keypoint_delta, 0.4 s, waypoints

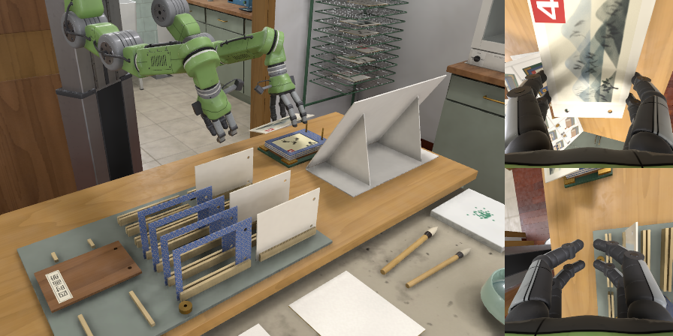R -73 485 1069, 16 90 40, 55 25 -80, 13, tips 18 -15 147, 18 14 147, -18 15 147, -18 -14 146. L 129 547 1303, 26 94 -23, -39 32 86, 119, tips 19 68 148, 18 -67 147, -18 -67 147, -18 68 148. Base. Camera 651, 1 49 87, 100 -2 0

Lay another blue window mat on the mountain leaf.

R450490385492525442488513448t500500500i500500500m500500500r500500500 L556509452418471536458560577t500481504i500530504m500529504r500471504 B500500500
